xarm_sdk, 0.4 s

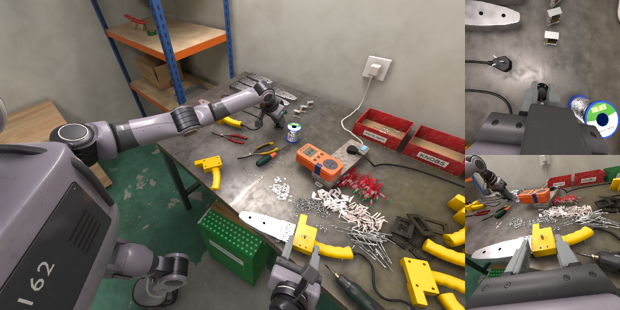R 591 81 797, 40 85 -33, 90 -43 -1, 49. L 612 620 776, 38 32 -87, 64 -77 0, 21. Camera 466 -133 1341, -7 71 -70, 100 1 -8
right.set_servo_cartesian([591.2, 81.3, 796.8, -178.3, -70.7, 63.1])
right.set_gripper_position(448)
left.set_servo_cartesian([611.9, 620.2, 776.0, -179.8, -29.5, 39.7])
left.set_gripper_position(187)

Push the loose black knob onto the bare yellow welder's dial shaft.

right.set_servo_cartesian([591.3, 81.2, 795.8, -178.3, -70.6, 63.1])
right.set_gripper_position(356)
left.set_servo_cartesian([611.9, 620.2, 796.1, -179.8, -29.4, 39.8])
left.set_gripper_position(1)
